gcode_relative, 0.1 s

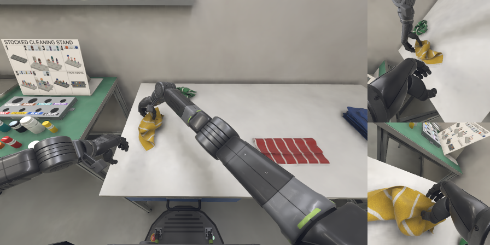R 585 191 848, 2 5 -100, 38 93 6, 42, tips 15 18 124, 21 75 125, 4 75 125, -12 76 122, -28 78 109. L 340 260 879, 2 -1 -100, -93 38 -2, 43, tips 15 -18 124, 21 -76 125, 4 -76 125, -12 -77 122, -28 -79 109. Base. Head 0 47. Camera 94 3 1372, 65 0 -76, 0 -100 0

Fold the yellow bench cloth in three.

T1 G91 G1 X-0.4 Y0.0 Z0.2 A0.0 B0.0 C0.0 S41.8
T2 G91 G1 X-0.3 Y0.1 Z0.1 A0.0 B0.0 C0.0 S43.3
